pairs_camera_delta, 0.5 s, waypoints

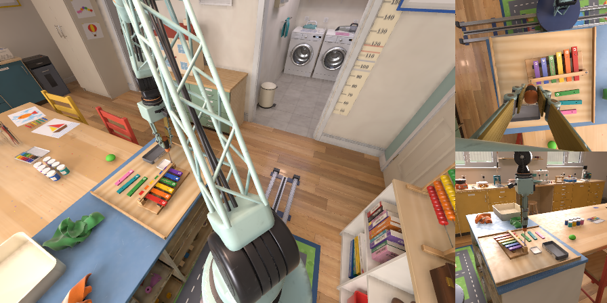R -336 -55 982, -1 72 70, -65 52 -55, 32. Camera 1648, 0 -72 -69

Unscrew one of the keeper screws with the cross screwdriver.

position x=+1 y=+0 z=+3 rotation rx=-0.1 ry=-32.2 rz=-32.1 grip=-32
